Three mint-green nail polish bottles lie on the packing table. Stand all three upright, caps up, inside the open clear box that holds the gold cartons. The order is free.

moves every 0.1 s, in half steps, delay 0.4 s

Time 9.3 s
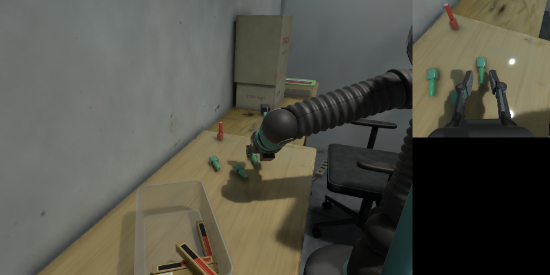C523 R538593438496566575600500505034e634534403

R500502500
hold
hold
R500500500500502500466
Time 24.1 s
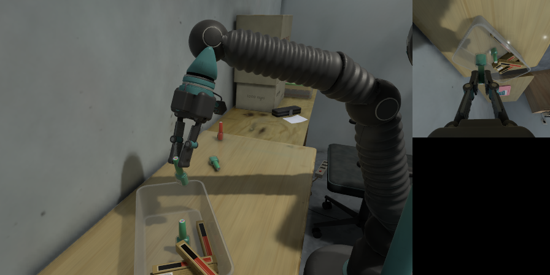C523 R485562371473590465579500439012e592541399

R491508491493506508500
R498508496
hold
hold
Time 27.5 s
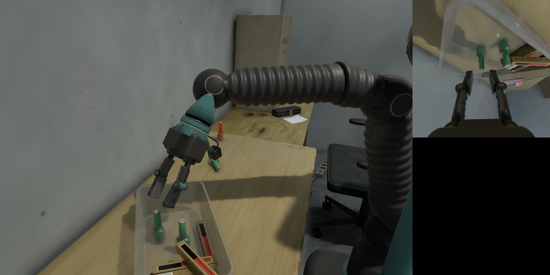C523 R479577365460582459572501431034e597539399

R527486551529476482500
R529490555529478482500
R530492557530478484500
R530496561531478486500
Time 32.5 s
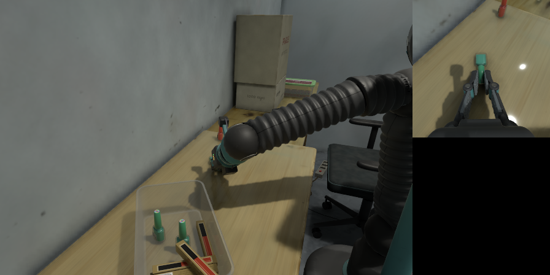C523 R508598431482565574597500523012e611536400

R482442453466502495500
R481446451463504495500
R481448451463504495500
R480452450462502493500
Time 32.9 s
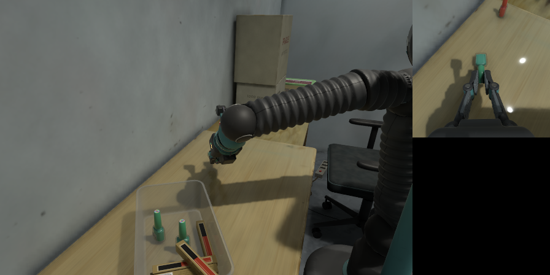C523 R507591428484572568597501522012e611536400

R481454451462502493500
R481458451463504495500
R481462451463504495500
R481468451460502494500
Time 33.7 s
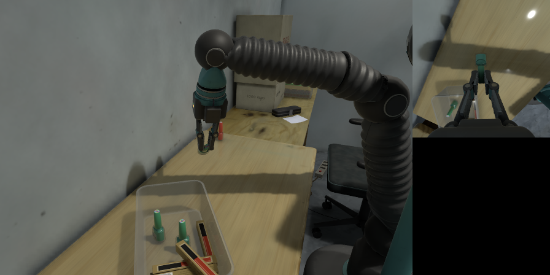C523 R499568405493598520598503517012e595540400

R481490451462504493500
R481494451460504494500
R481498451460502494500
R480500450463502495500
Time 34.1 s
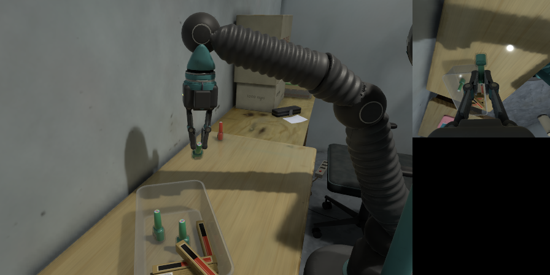C523 R495563395498600492599503514012e584544401

R480502450463504495500
R481504451463504495500
R483506455463504495500
R486508465470502495500
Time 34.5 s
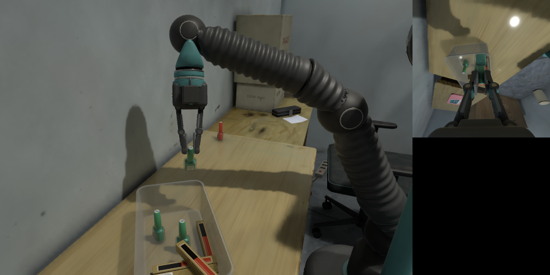C523 R490562384502594465599502511012e577548403

R490508476480502497500
R495508487490502498500
R500506496
R502504499498500501500
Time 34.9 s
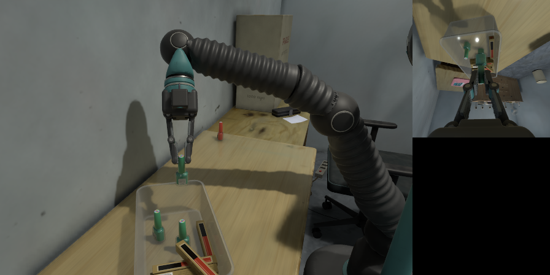C523 R486562374504582442600501509012e574550404

hold
hold
hold
R501524502
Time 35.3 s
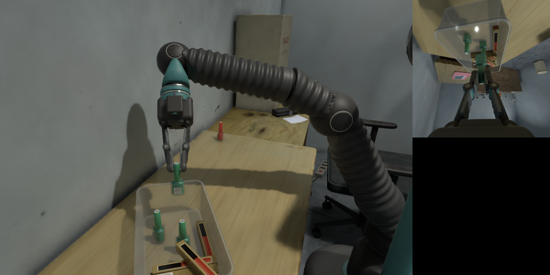C523 R485564370505576435600500508012e574550405

R501552502
R500574500
R500580500
R500574500
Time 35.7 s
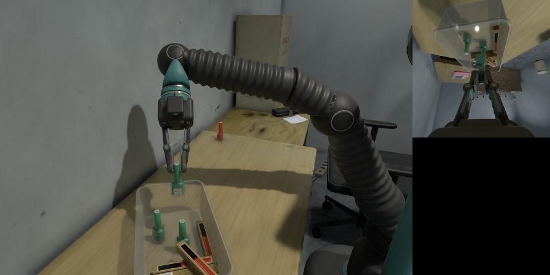C523 R485564370505575434600500508012e574549405

R501556502
R501534502
R501520502
R500508500
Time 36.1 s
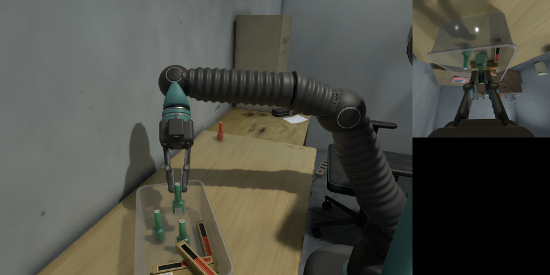C523 R485578370505575434600500508012e578547404

hold
hold
R502504499502500499522
hold
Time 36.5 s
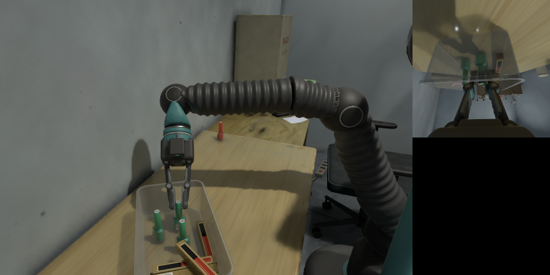C523 R485587371505575434600501508012e579547404

hold
hold
hold
hold
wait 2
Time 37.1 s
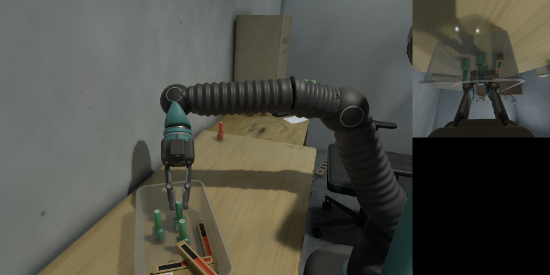C523 R485587371505576435600500508018e579547404

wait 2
R500488500
R501474502
R500454504
R499436507
R500416516
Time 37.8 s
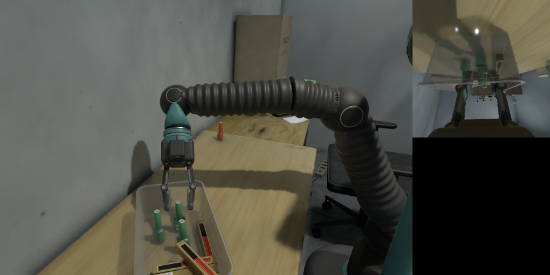C523 R485588370505576435600500508034e579547404

R498406526
R496410531
R497420529
R499442523
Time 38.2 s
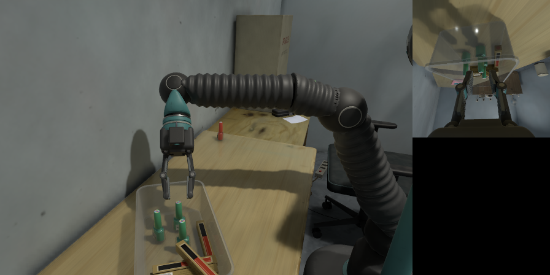C523 R485579371505576435600500508034e578547405

R500464516
R500482509
hold
hold
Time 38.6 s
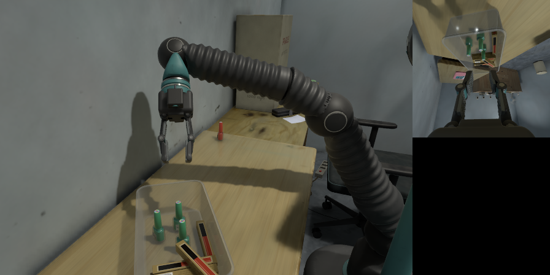C523 R484560377505576435600500508034e571552407

hold
hold
hold
hold
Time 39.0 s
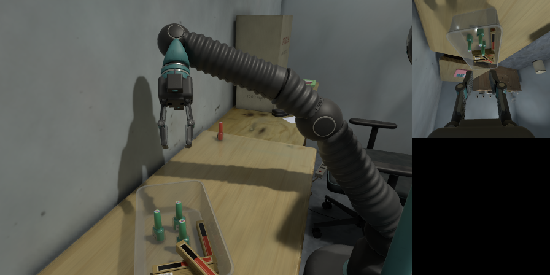C523 R484555379505576435600500508034e567554408

hold
hold
hold
hold
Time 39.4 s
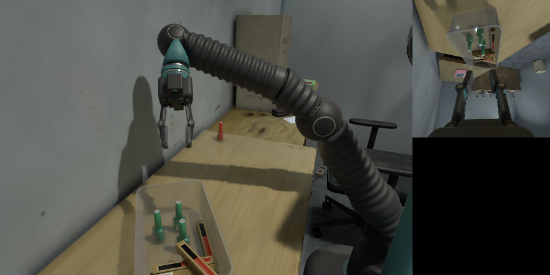C523 R484555379505576435600500508034e567554408

hold
hold
hold
hold
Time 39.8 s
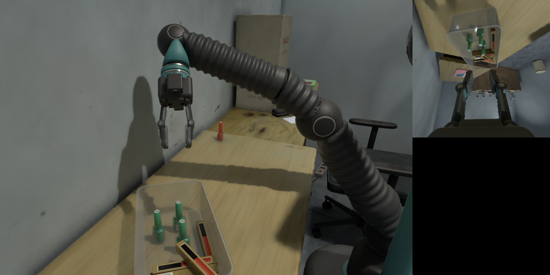C523 R484555379505576435600500508034e567554408

done
